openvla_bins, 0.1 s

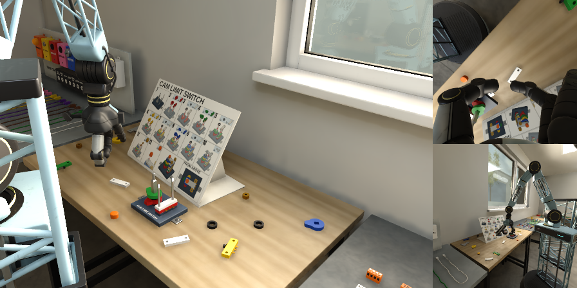R -331 47 1116, -5 90 43, -3 -43 90, 21, tips 0 -24 157, 30 122 159, 0 20 160, -30 125 157. Camera 636, 3 -90 -43

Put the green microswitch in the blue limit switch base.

119 128 133 129 152 139 35 128 128 128 128 128 128 128 128 128 128 128 128
